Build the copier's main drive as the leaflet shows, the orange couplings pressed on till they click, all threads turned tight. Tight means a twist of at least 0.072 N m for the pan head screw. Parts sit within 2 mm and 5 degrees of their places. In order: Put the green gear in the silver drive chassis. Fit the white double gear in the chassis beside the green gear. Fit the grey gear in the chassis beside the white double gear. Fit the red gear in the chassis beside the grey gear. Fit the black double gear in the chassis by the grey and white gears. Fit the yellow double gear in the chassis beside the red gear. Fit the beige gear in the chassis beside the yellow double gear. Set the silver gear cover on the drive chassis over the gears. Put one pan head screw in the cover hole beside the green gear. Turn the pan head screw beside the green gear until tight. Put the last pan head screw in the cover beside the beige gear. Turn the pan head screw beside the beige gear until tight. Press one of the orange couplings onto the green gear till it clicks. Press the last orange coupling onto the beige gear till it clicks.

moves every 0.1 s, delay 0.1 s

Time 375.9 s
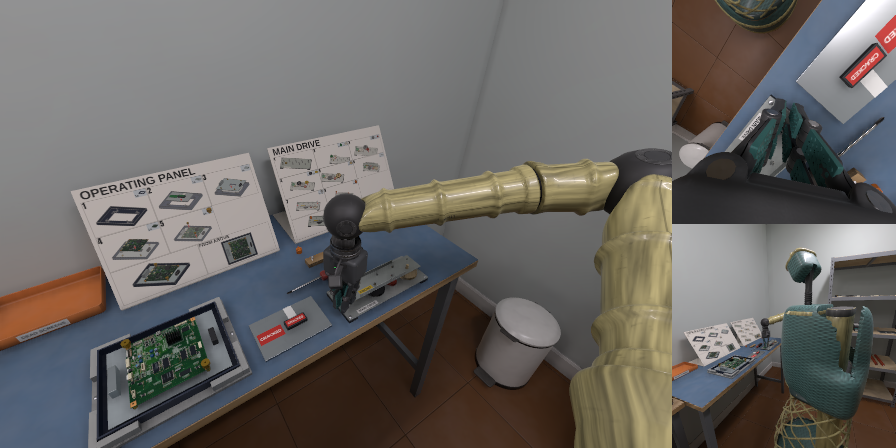C536 R505643367501600499422501563008e623562357 E480535

R497500506500551500500e495499502
R498500506500551499500
R499500505501544499500
R500500504501534500500
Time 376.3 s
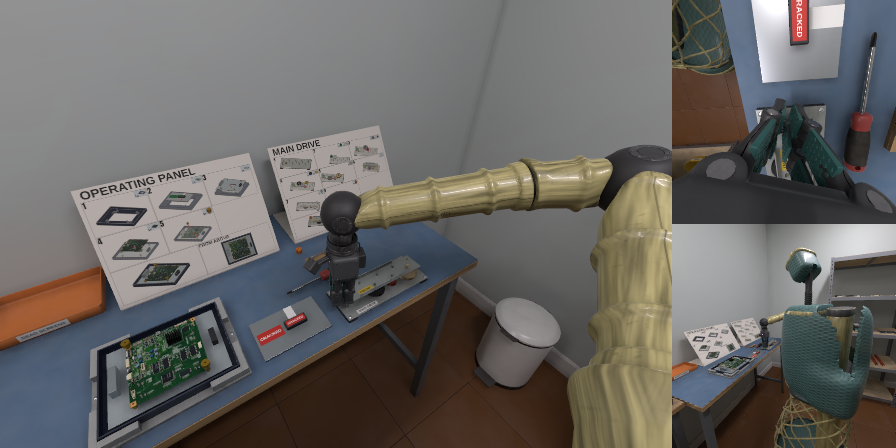C536 R504643369501600498487502599008e621561358 E480535

R500500502501520500500
R500500501500507500500
hold
hold
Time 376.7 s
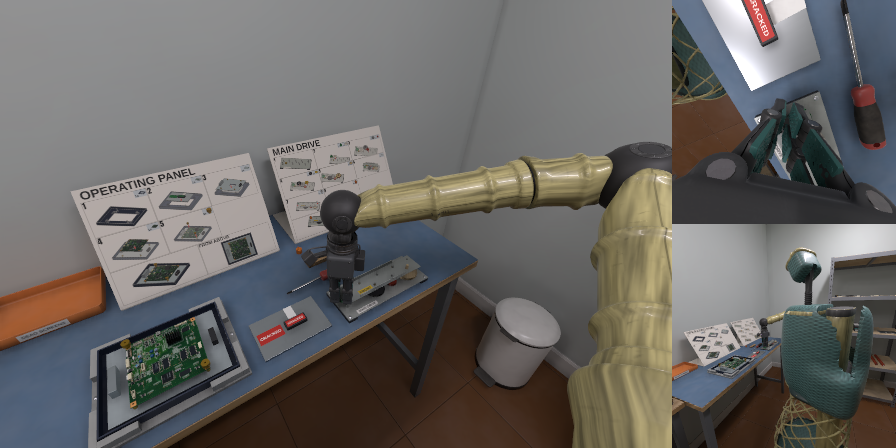C536 R504643370501600499512501599008e621560358 E480535

R500500498500483500510
R500499495500465500505e501504500
R501499494500455500500e504504499
R502499494500450500500e503505499
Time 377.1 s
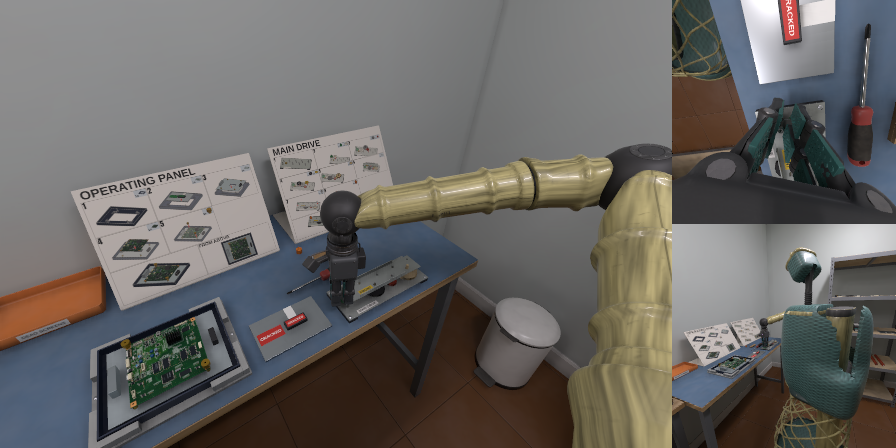C536 R504642369501600499478501598013e621560358 E480535

R503500494500449500500
R504500495500449500500
R504500496500450500500
R505500497500450500500
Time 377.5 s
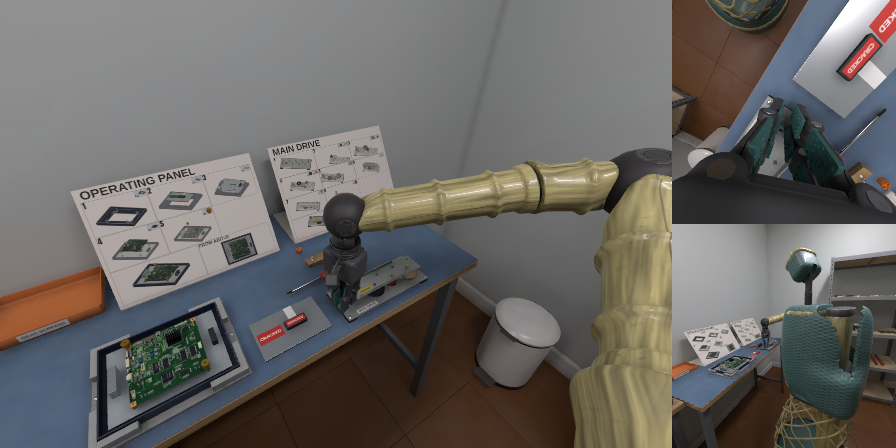C536 R506642367501600499416501554013e623562357 E480535

R506500498500450500500e507506496
R506499499499450500500e509507496
R506500500499450500500
R505500502500451500500
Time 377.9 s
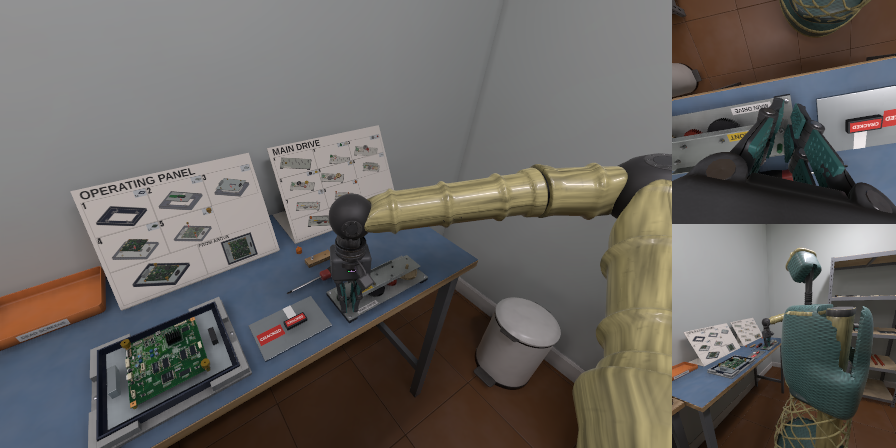C536 R508642366501600499402501480013e626563355 E480535

R505500503500452500500
R504499503500456500500e506503497
R503499503500463500500e505504498
R502500503500475500500
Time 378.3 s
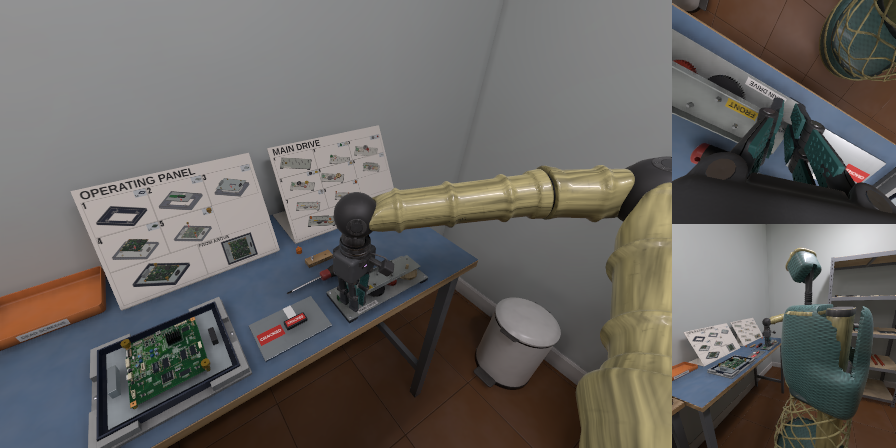C536 R511642367501600499437500422013e628564354 E480535

R501501501500489500500
R499501499500506500487
R497500497500525500500
R496500496500539500500
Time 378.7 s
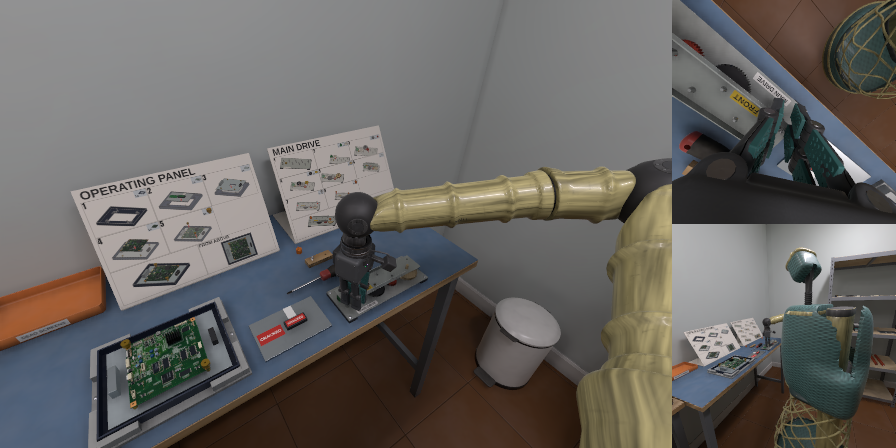C536 R511643367501600499442499419009e628565354 E480535

R495500497500545499500e497498503
R495500497500548499500e495500504
R494500498500549500500e496499503
R494500499500549500500e495498503
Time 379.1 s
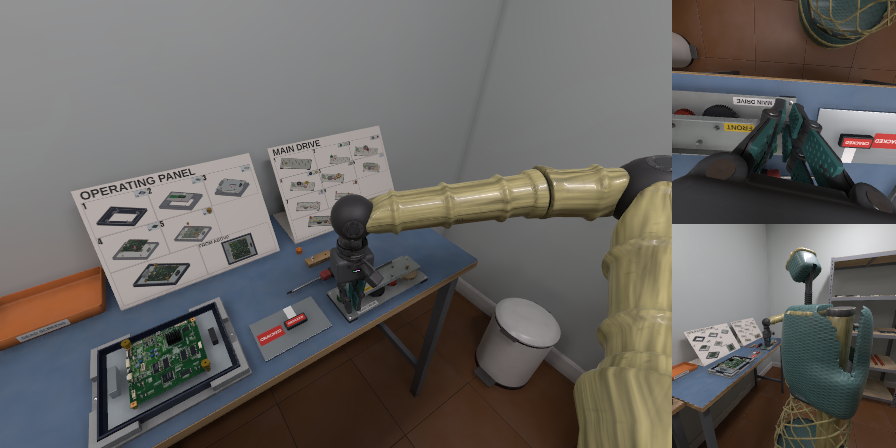C536 R509643366501600499403501475008e627564355 E480535

R494500501500550500500e493499504
R494500502500550500500
R495500503500550500500
R495500504500550500500
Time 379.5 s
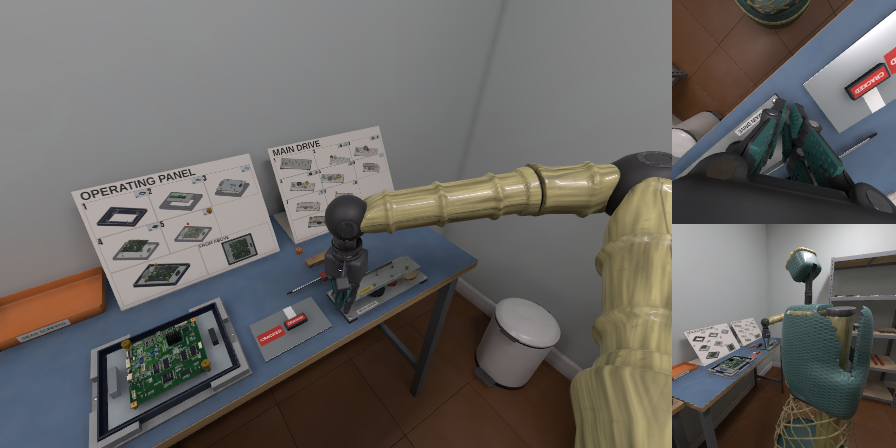C536 R506643366501600499412501548008e624563357 E480535

R496500505500551499500e495499503
R497500506501551499500e495500503
R498500506501550500500e497498501
R499500505501543500500e499497500
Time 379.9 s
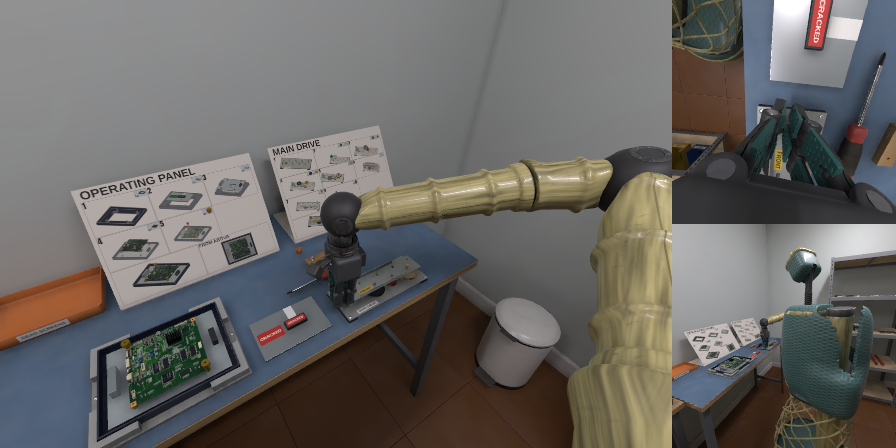C536 R504643368501600499471502596008e621561358 E480535

R500500504500533500500e499499500
R500500502500519500500
hold
hold
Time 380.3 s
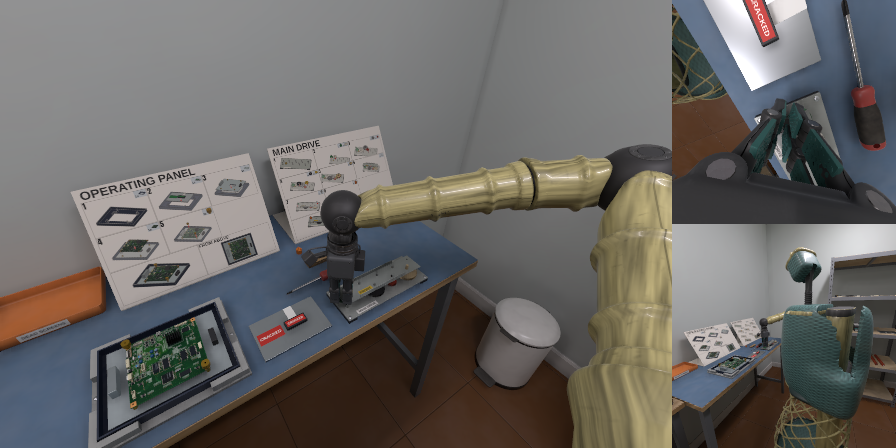C536 R504643370501600499512501599008e621561358 E480535

hold
R500499498500483500510
R500499495500465500505
R501499494500455500500e502503499
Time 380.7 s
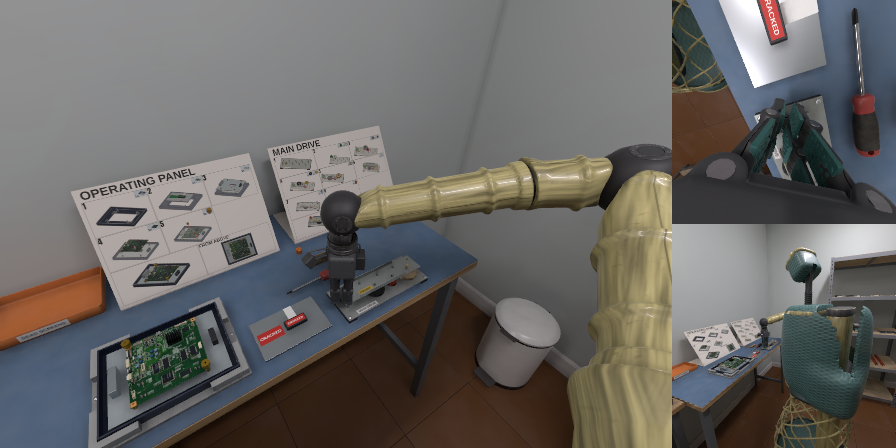C536 R504643369501600499494501600016e621560358 E480535

R502500494500450500500e503505499
R503500495500449500500e505503498
R504500495500450500500e506502497
R504500495500450500500e506504497
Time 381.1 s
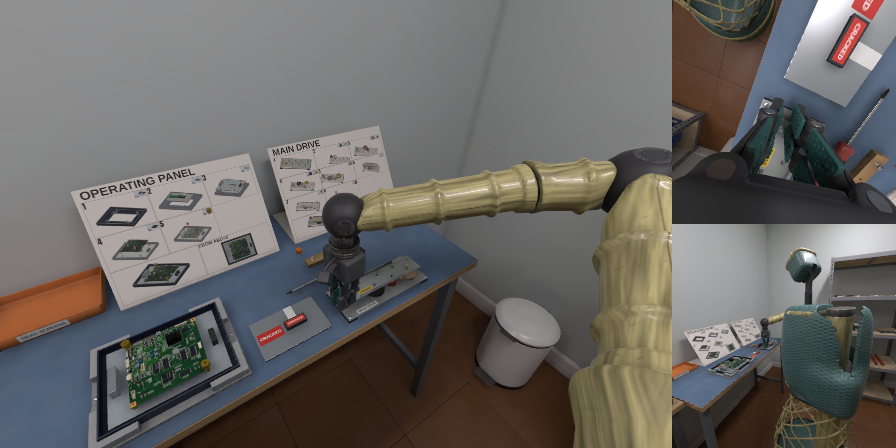C536 R505643367501600499428501569013e622561357 E480535

R505499497500450500500e505504497
R506499499500451500500e506503496
R506500500500451500500e506503496
R505500500499452500500e506504497
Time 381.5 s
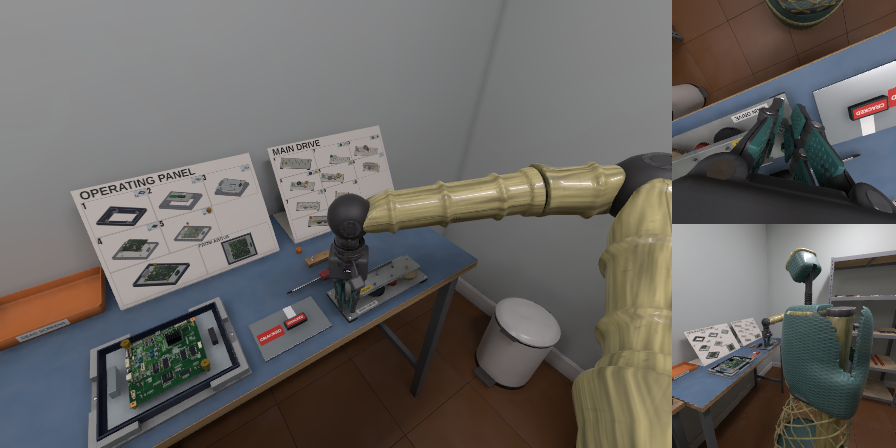C536 R508642366501600499400501500013e625563356 E480535

R505499501499452500500
R505500503500452500500
R505500503500456500500
R503500503500462500500
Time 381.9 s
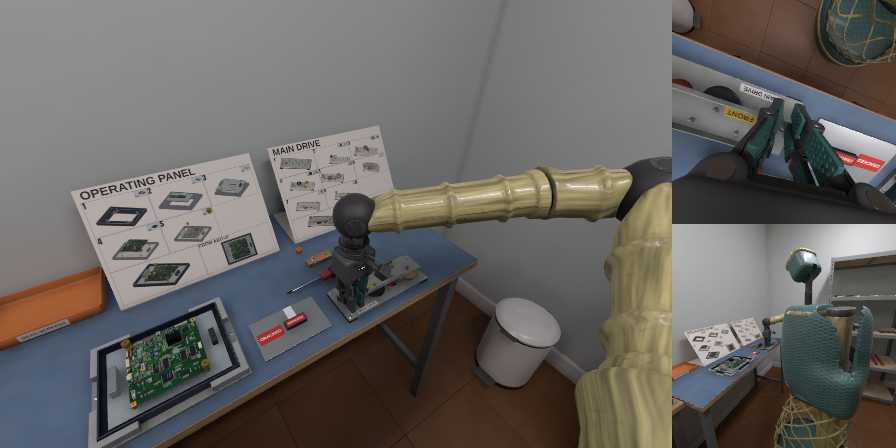C536 R510642367501600499425500433013e627564354 E480535

R502500502500473500500
R501500501500487500500
R499500499500505500487e502504500
R497500497500524500500
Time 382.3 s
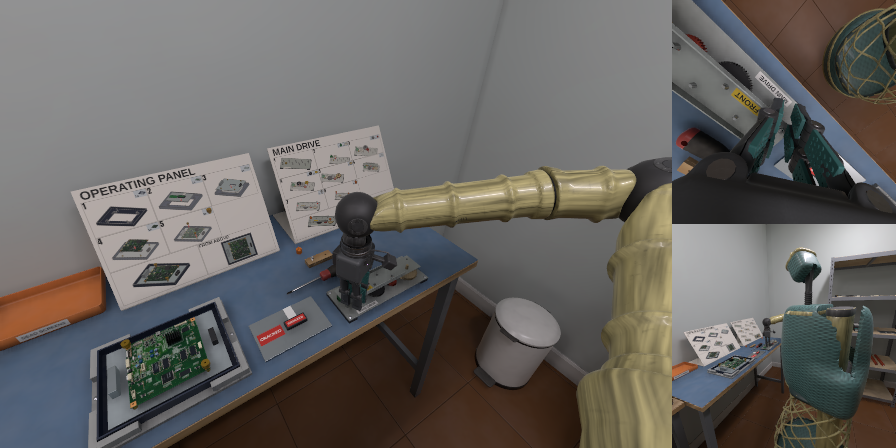C536 R511643368501600499450499414013e628564354 E480535

R496501496500537500500
R495500497500544499500
R495500497500548499500e494499504
R494500498500549500500
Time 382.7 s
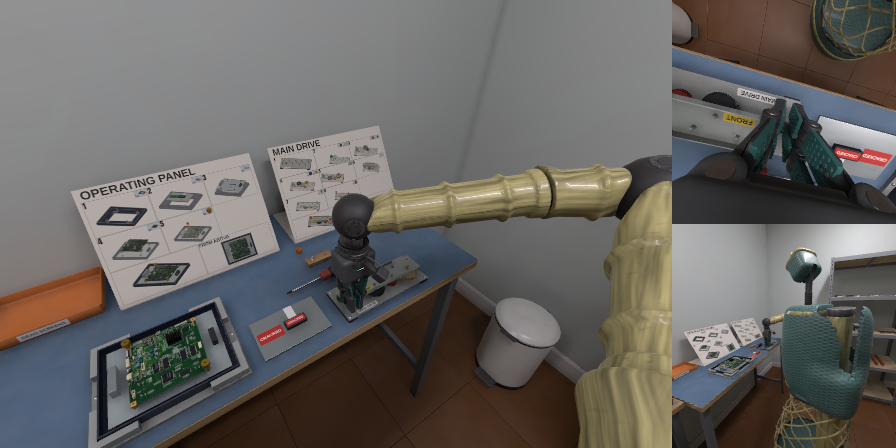C536 R509643366501600499411501455008e627564355 E480535

R494500499500549500500
R494500501500550500500
R494500502501550500500e495499503
R495500503501550500500e495501503
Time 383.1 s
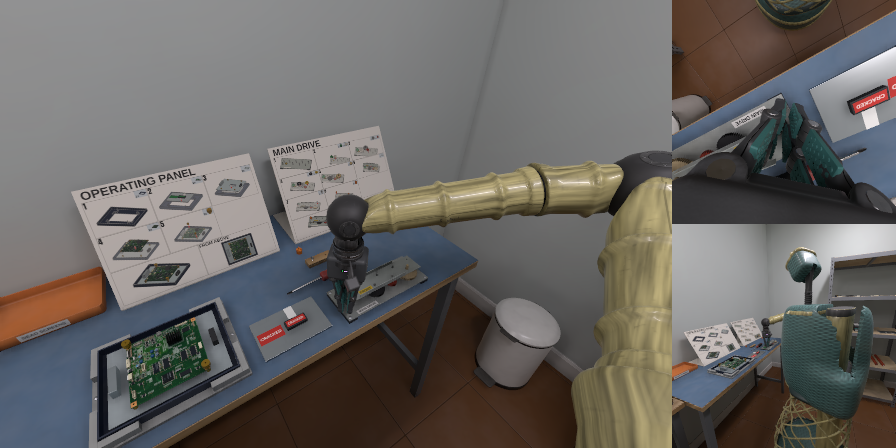C536 R507643366501600499404501529008e625562356 E480535

R495500504500550500500e495498503
R496500505500550500500e494498503
R497500506501551499500e495498503
R498500506501551499500
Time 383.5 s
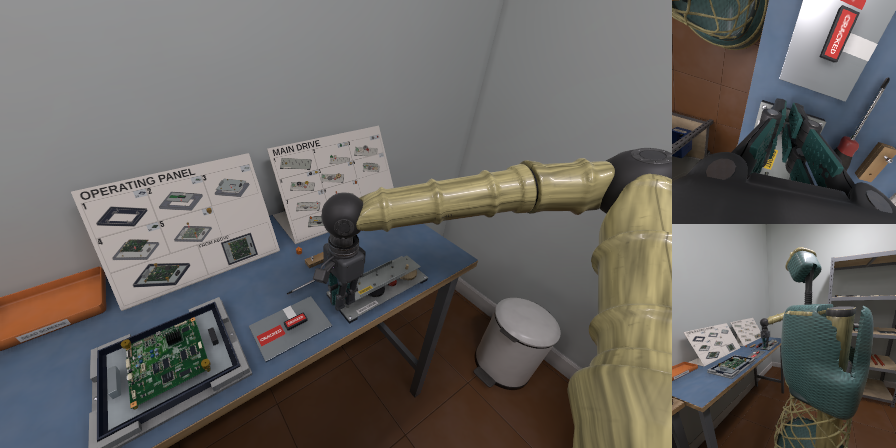C536 R505643368501600499452502587008e622562358 E480535

R499500505501544500500
R500500504501534500500
R500500502500520500500
hold
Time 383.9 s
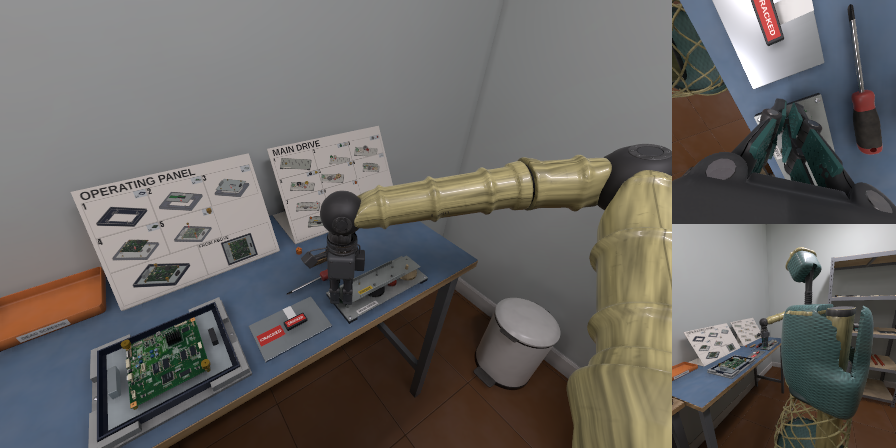C536 R504643370501600499510501600008e621560358 E480535

R500500500500501500500
hold
R500500499500498500510
R500500498500484500505
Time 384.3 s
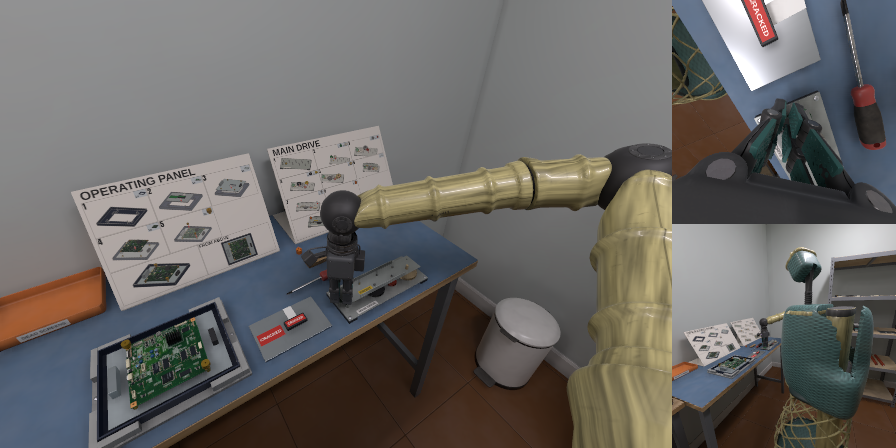C536 R504643370501600499512501599008e621560358 E480535

R500499496500468500500e500503500
R500499494500457500500e501505500
R502500493500451500500e502504499
R503500494500449500500e504503498
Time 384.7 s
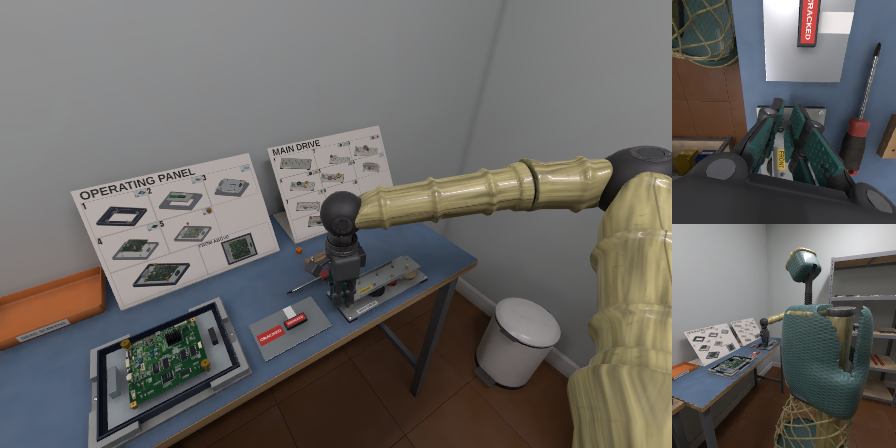C536 R504643368501600499461501592013e621561358 E480535

R504500495500449501500e506503496
R504500496500450500500e506503497
R505499497500450500500e505503497
R506499498500450500500e506503496
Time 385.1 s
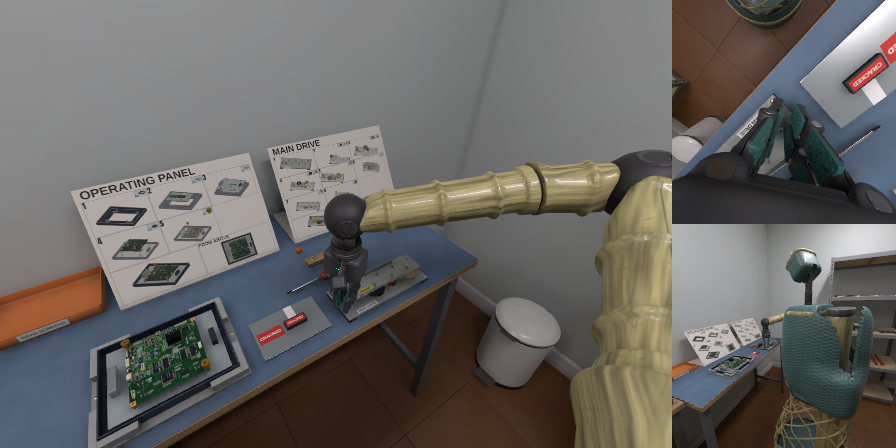C536 R506642366501600499408501539013e623562357 E480535

R506500499500451500500e507503496
R506500500499451500500e507502496
R505500502499451500500e505503497
R505499503500452500500e505503497
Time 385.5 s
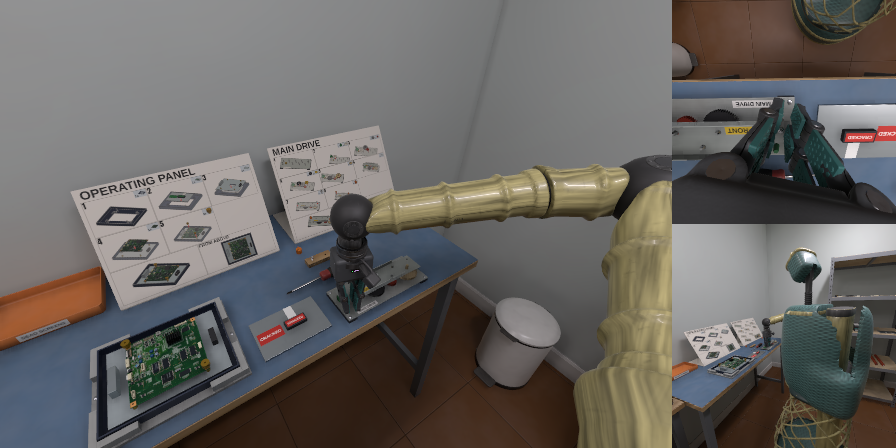C536 R509642366501600499407500464013e626563355 E480535

R504499503500455500500e503502498
R504500503500462500500
R502501503500473500500
R501501501500487500500
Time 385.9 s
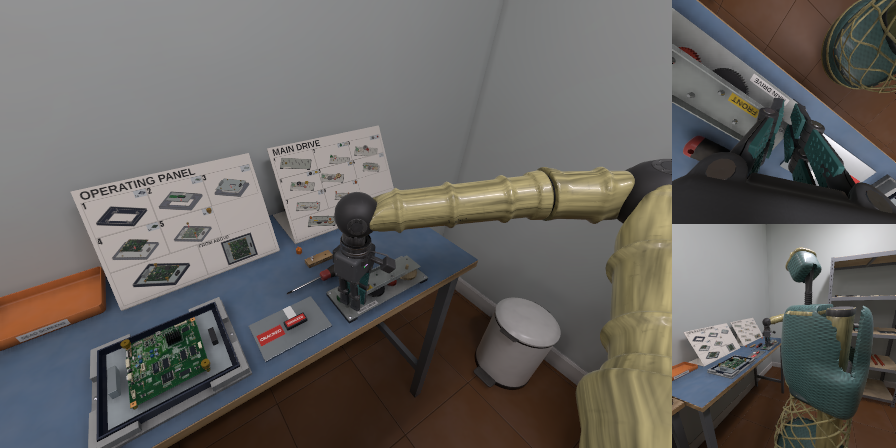C536 R511642368501600499445499416013e628565354 E480535

R499501499500504500487
R497500497500524500500
R496500496500538500500
R495500497500545499500e497499503
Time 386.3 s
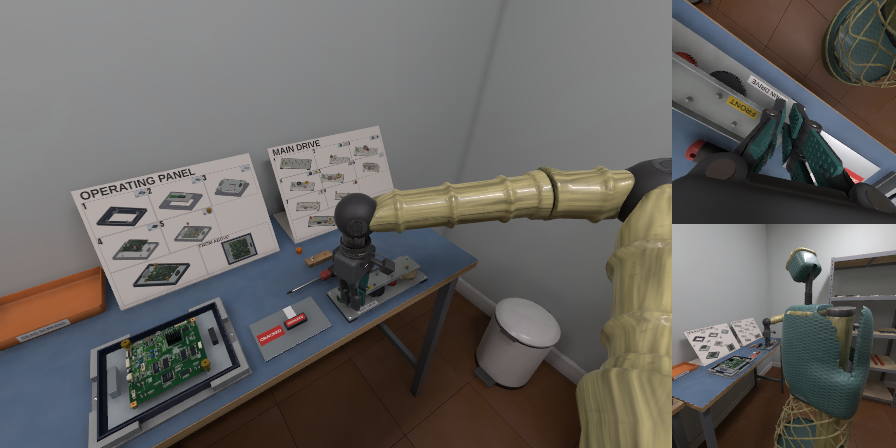C536 R510643367501600499431499427008e628564354 E480535

R495500497500547499500e494501504
R494500498500548500500e496499503
R494500499500549500500e495497503
R494500500500550500500e495497503
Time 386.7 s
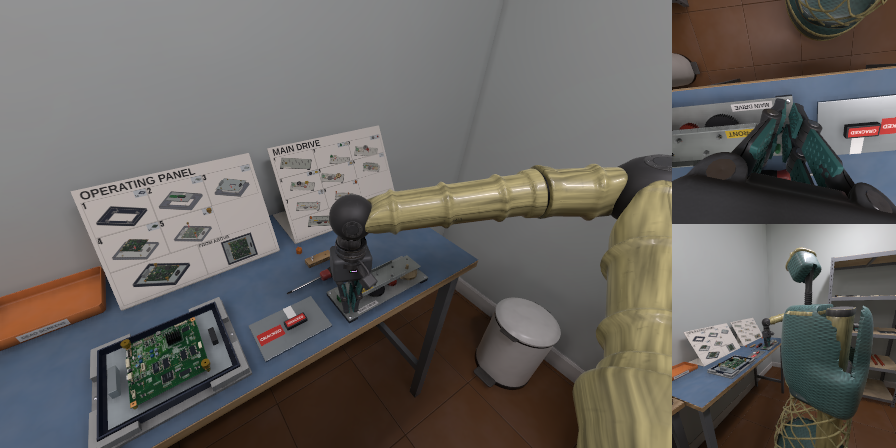C536 R508643366501600499400501491008e626564355 E480535

R494500502500550500500e493499504
R494500503500550500500
R495500504500550500500
R496500505500551500500
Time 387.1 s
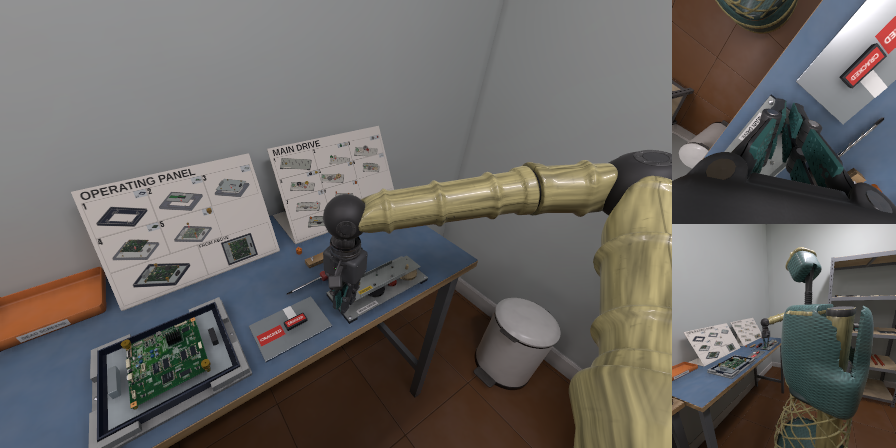C536 R505643367501600499422502563008e623562357 E480535

R497500505501551500500e495500502
R497500506501550499500e495500503
R498500505500544499500e497498502
R499500504500535500500e500499500
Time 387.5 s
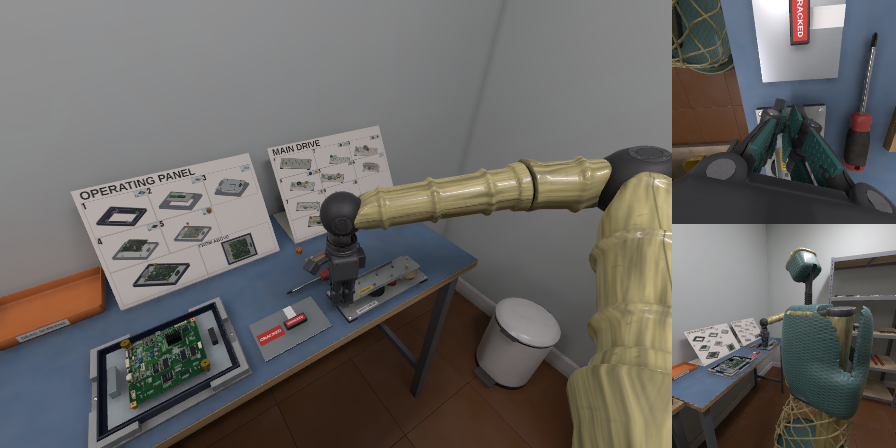C536 R504643369501600499487501599008e621561358 E480535

R500500502501520500500
R500500501501507500500
hold
R500500500500500500500
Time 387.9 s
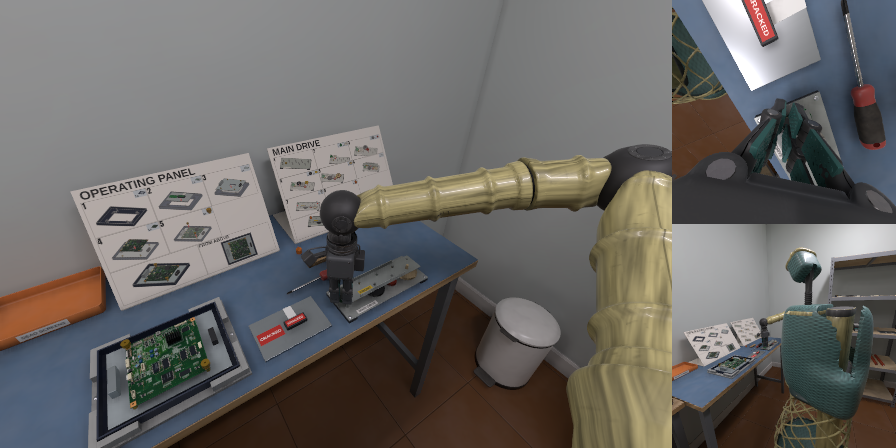C536 R504643370501600499512501599008e621561358 E480535

R500500500500498500510
R500499498500484500505
R500499495500468500500
R500500494500457500500
R501499494500451500500e503504499
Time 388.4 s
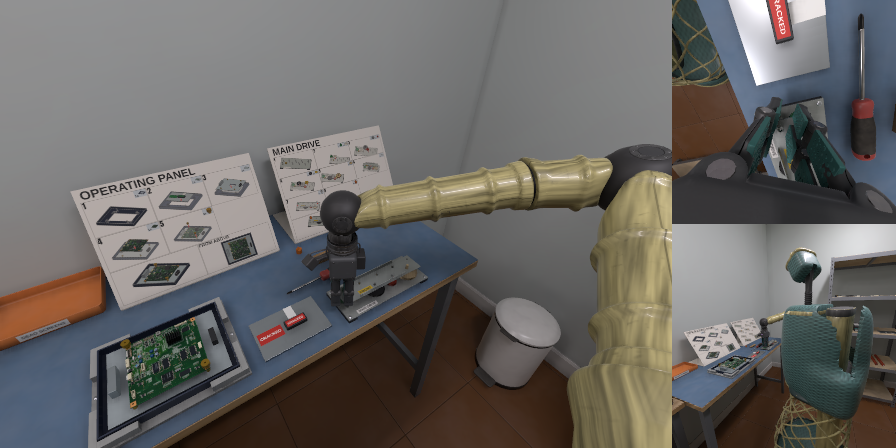C536 R504642369501600499488501599018e621560358 E480535

R503499495500449500500e505506498
R504500495499449500500e507503497
R504500495499450500500e506502497
R505500497500450500500e505504497
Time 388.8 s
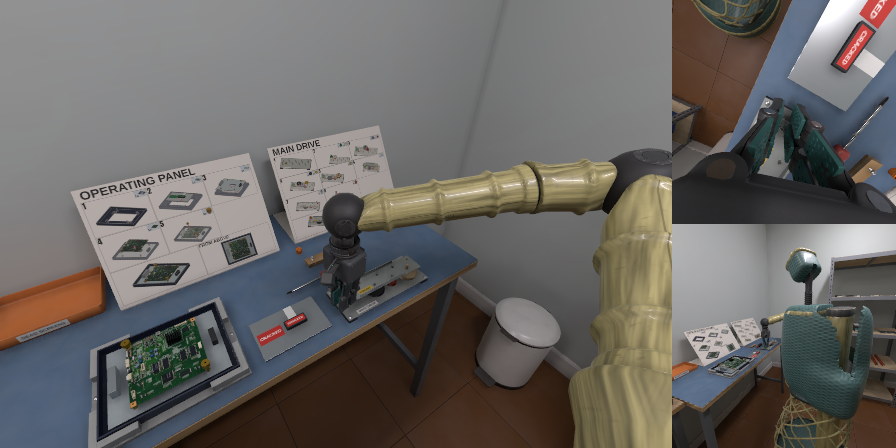C536 R505642367501600499422501563013e623562357 E480535

R506500498500451500500e508504496
R506500499500452500500e507503496
R505499500500452500500e507501496
R505499502500452500500e507502496
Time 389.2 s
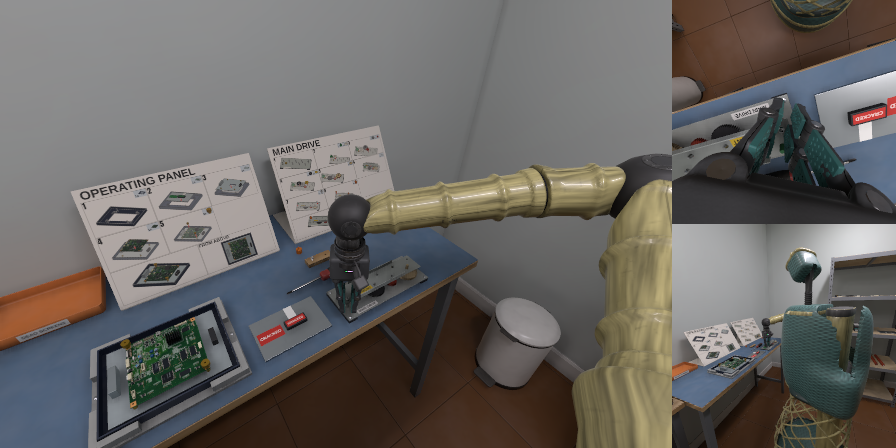C536 R508642366501600499400501493013e626564355 E480535

R505500503500452500500e504503497
R504500503499455500500e504503498
R503500503499461500500
R503500502500472500500
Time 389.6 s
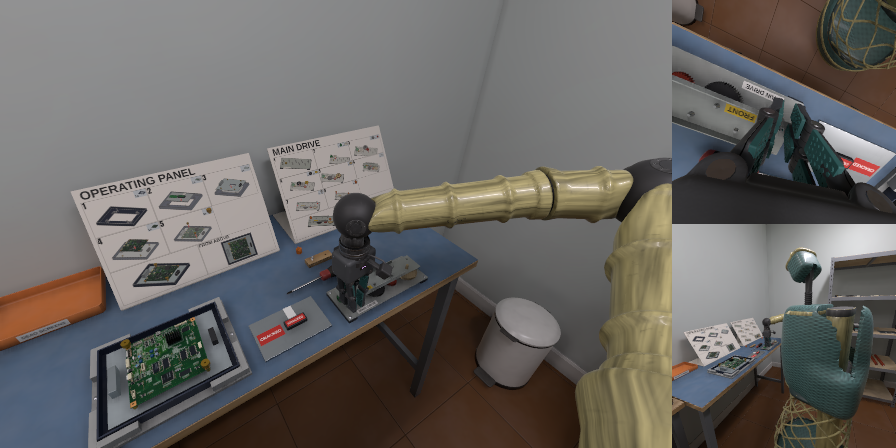C536 R510642367501600499430500429013e628565354 E480535

R501500501501486500500
R499501499500502500487
R497501497500522500500
R496500496500537500500
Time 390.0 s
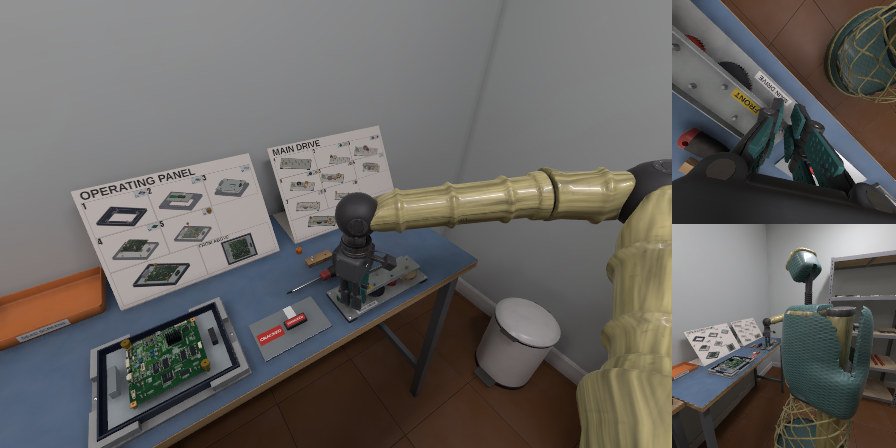C536 R511643368501600499448499415012e628565354 E480535

R495500497500544499500e497499503
R494500497500547499500e496500504
R494500498500548500500e496499503
R493500499500549500500e494498504
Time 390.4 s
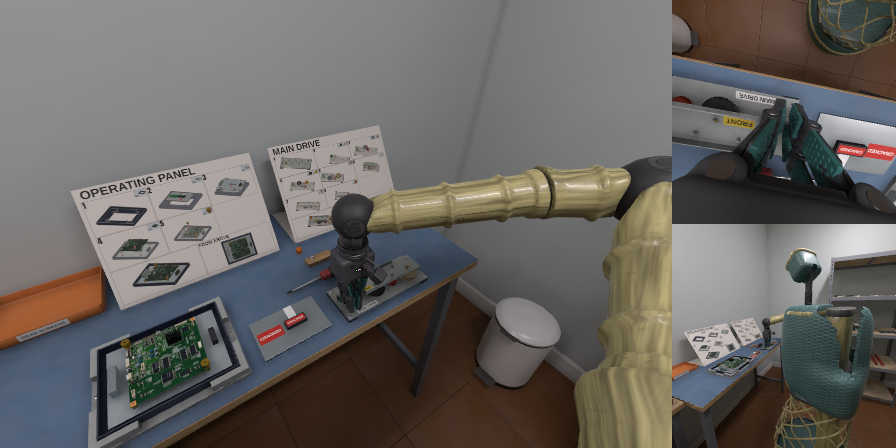C536 R509642366501600499407501462008e626564355 E480535

R493500500500550500500e494498504
R494500502500550500500e496496503
R494500503500550500500e495497503
R495500504501550500500e495498503
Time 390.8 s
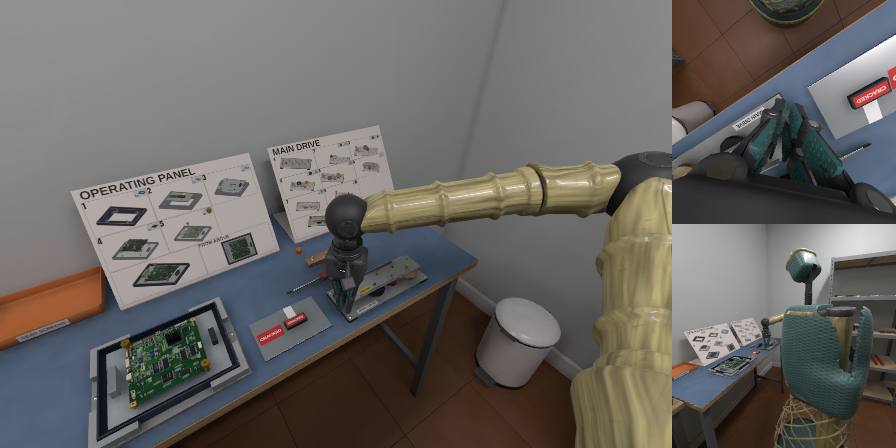C536 R506643366501600499407502536008e624563357 E480535

R496500505501550500500e496498502
R497500505501551500500e496499502
R498500506501551500500
R499500505500545500500
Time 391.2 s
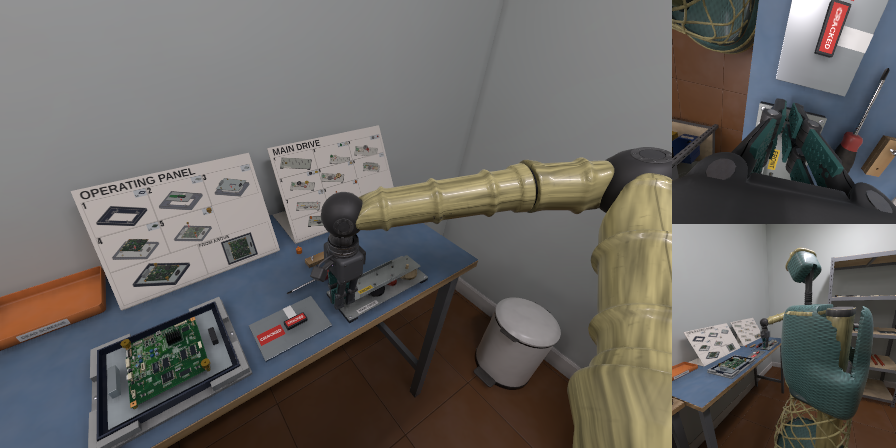C536 R504643368501600499459502591008e622562358 E480536

R500500504500536500500
R500500503500521499500
R499500501500508499500
hold
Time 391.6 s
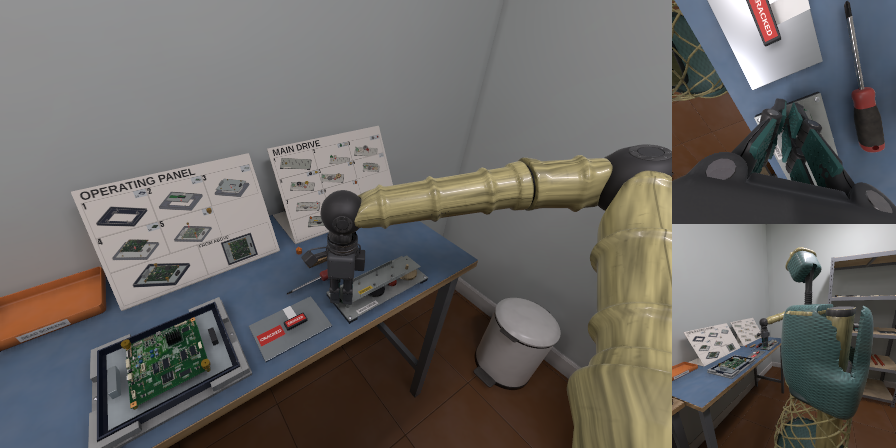C536 R504643370501600498511501599008e621561358 E480535

hold
R500499497501482501510
R500499495500464501505e502505499
R501499494500455500500e503505499
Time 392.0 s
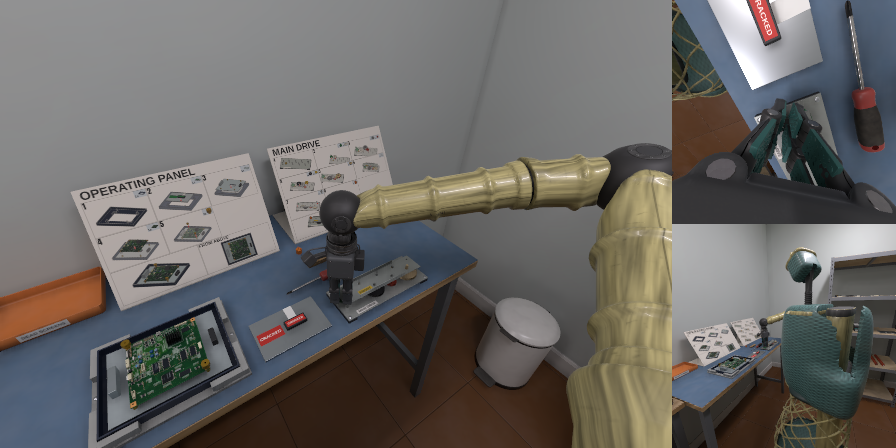C536 R504643370501600499502501600012e621560358 E480535

R502500494500450500500e502503499
R503500494500449500500e504503498
R504500495500450500500e506502497
R504500496500450500500e506503497
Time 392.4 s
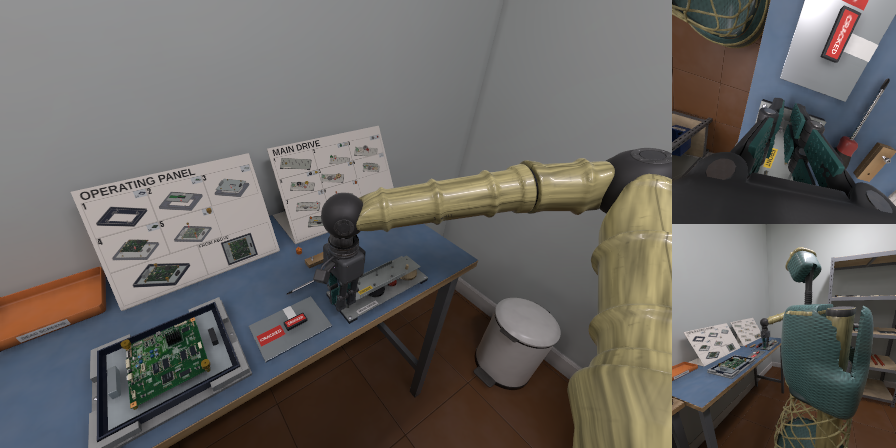C536 R505643367501600499435501576013e622562357 E480535

R505499497499450500500e505503497
R506500498499450500500e507503496
R506500500500450501500e507503495
R506499501500451501500e508503495
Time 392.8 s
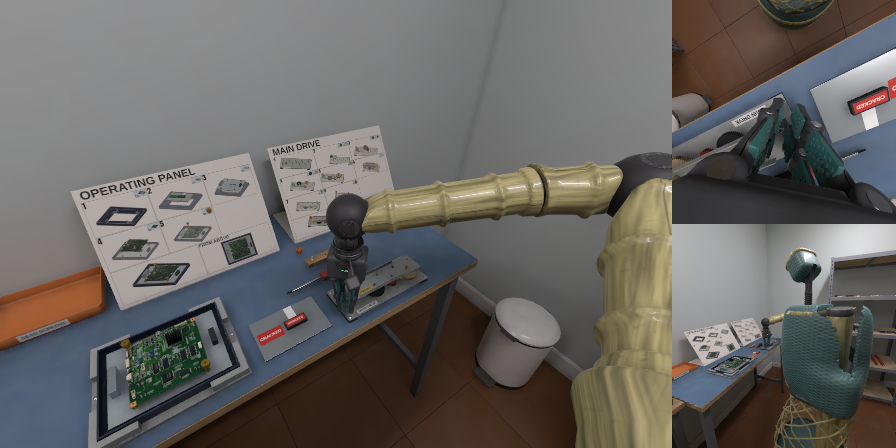C536 R508642366501600499400501509013e625563356 E480535

R505499502500451500500e505503497
R505500502500452500500e505503497
R504500503500456500500e505502497
R504500503500463500500e503502498
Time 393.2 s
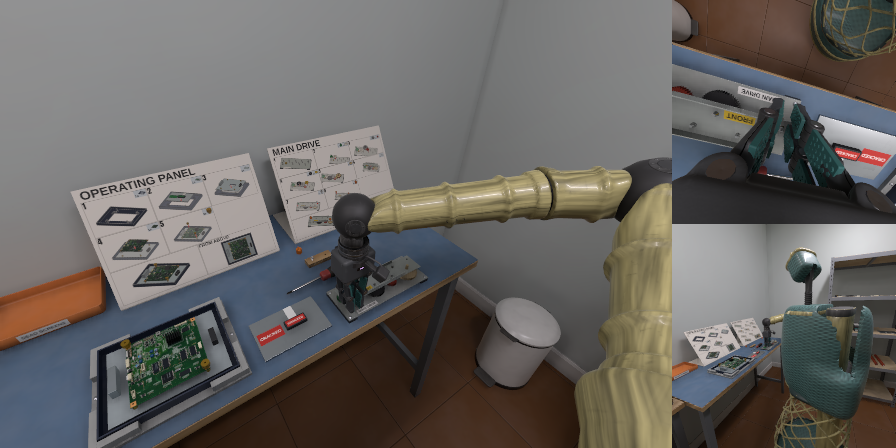C536 R510642367501600499421500439013e628565354 E480535

R502500502500474500500
R500502501
R498502499500507499487
R496501496500525499500
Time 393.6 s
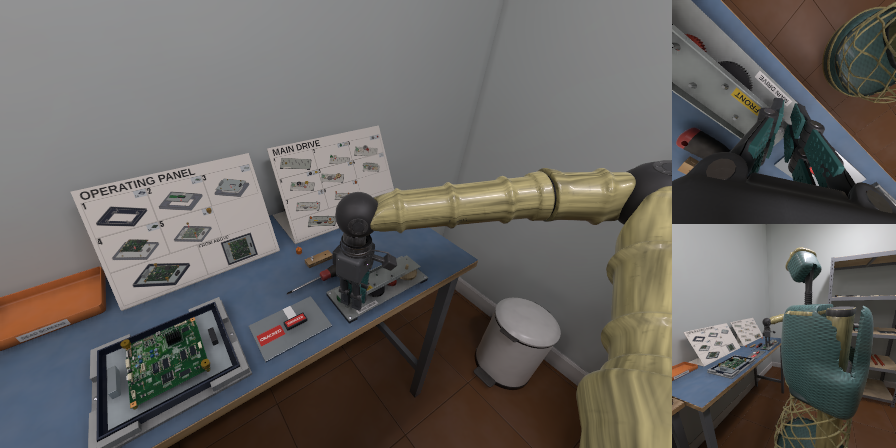C536 R511643368500600499451499413013e629565353 E480535

R495502495500538500500
R493501495500545500500e494500504
R491501496500548500500e493500505
R490501497500550500500e493497505
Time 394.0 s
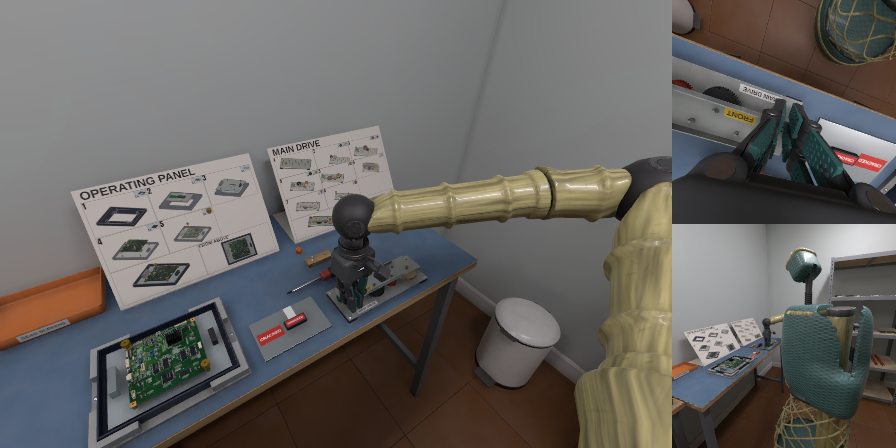C536 R509643367501600499414501448008e626564355 E480535

R490501499500550500500e491498506
R490501501500550501500e492499505
R490501503500550501500e495498504
R491501505500550501500e495497503
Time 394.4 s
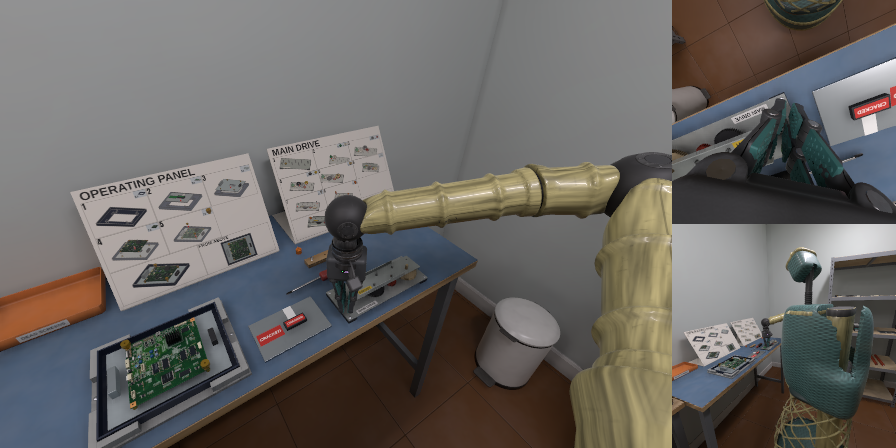C536 R507643366502600499402502521008e623563357 E480535

R492501506500550501500e495500503
R493501507501551501500
R495501509501552501500
R496501509501551501500
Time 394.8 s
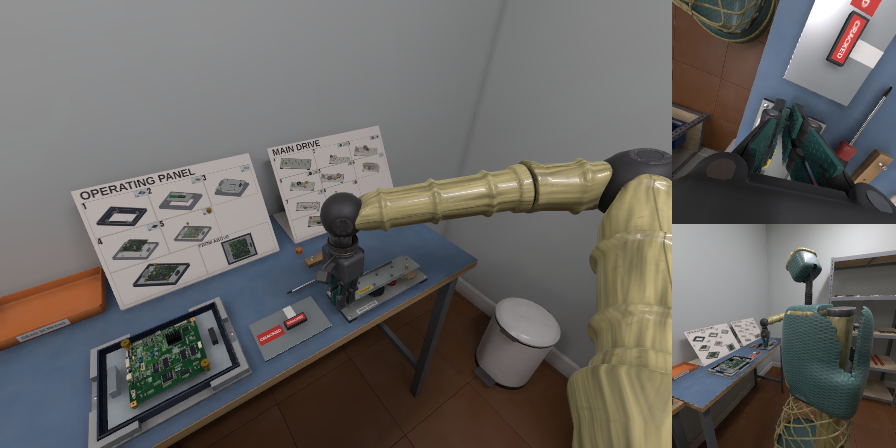C536 R505643368502600498444503583008e621562358 E480535

R498501509501544500500e500499500
R500501508501534500500e500503500
R500501506502519500500e501502500
R500501505502507500500e500500500
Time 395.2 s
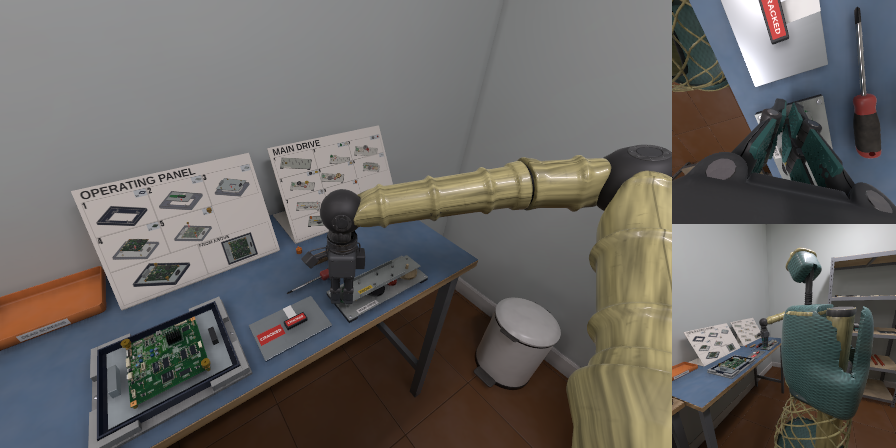C536 R504643370501600498506502600008e621561358 E480535

R500501504
hold
R500501503501497500510
R500500500501483500505
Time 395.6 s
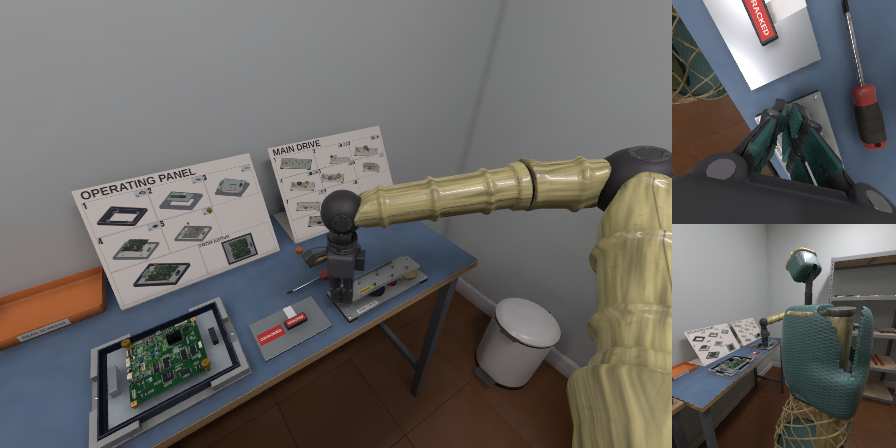C536 R504643370501600498513501599008e621561358 E480535

R500499496501467501500
R500499492500455501500
R501499492500450500500e503504499
R502500494500449500500e503506499
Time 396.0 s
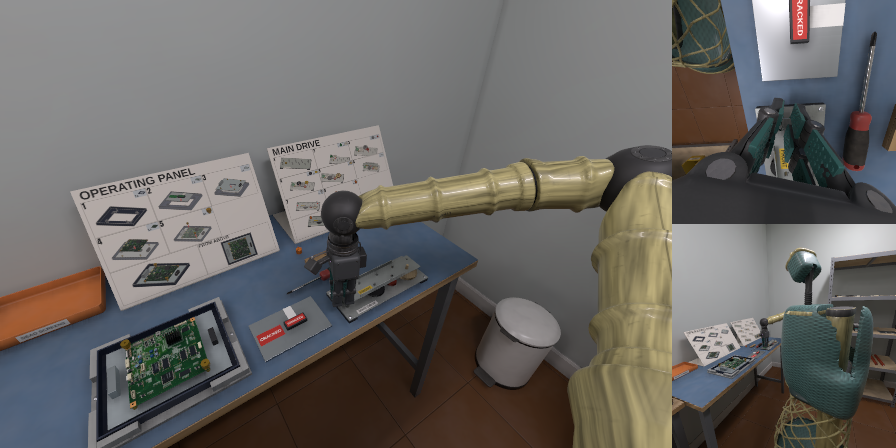C536 R504642369501600499469501595013e621561358 E480535

R504500495500449500500
R504499496500450501500
R505499497500450500500
R506500498500451500500e507504496
